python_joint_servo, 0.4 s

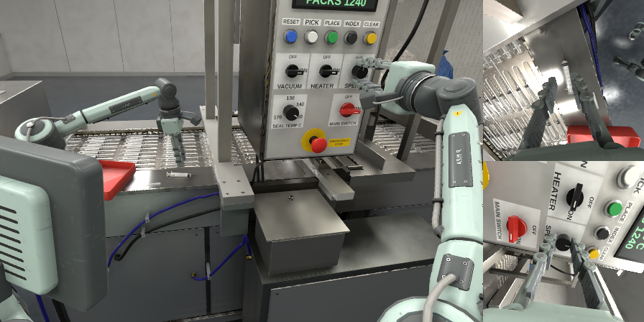R joints -40 138 58 55 -1 42 -146, 743 -238 1337, 71 71 0, -2 2 100, 28. L joints -58 147 72 59 -69 96 -32, 682 270 997, 15 -3 -99, -82 -57 -10, 27. Torso joints 238. Camera 58 -368 1446, 75 47 -46, 55 -83 4
right.servo_j([-0.704, 2.403, 1.010, 0.968, -0.025, 0.740, -2.541])
right.gripper.move(0.028)
left.servo_j([-1.016, 2.558, 1.255, 1.021, -1.213, 1.668, -0.560])
left.gripper.move(0.027)
torso.move(0.238)

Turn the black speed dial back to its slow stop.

right.servo_j([-0.706, 2.408, 1.010, 0.956, -0.024, 0.748, -2.541])
right.gripper.move(0.046)
left.servo_j([-1.034, 2.555, 1.243, 1.051, -1.213, 1.632, -0.540])
